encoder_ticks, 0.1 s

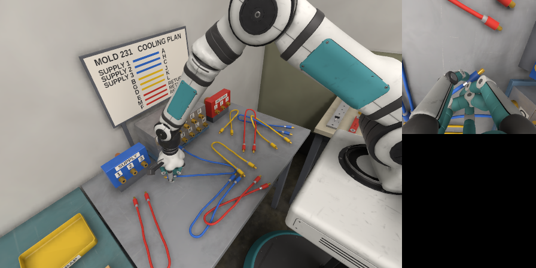R joints -21 47 98 4 28 66, 594 220 68, 9 7 -99, 67 -75 1, 13, tips 0 -12 147, -13 4 120, 9 14 150, -8 13 147, 20 7 92. Torso joints 774. Base. Camera 140 459 678, 57 -53 -63, -73 -68 -9
1804,2588,3164,2095,2366,2800,13,0,-12,147,-13,4,120,9,14,150,-8,13,147,20,7,92,774,0,0,2048

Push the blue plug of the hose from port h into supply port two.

1777,2610,3119,2050,2386,3019,0,0,8,133,-15,5,117,-1,-2,140,0,-1,138,20,7,94,774,0,0,2048
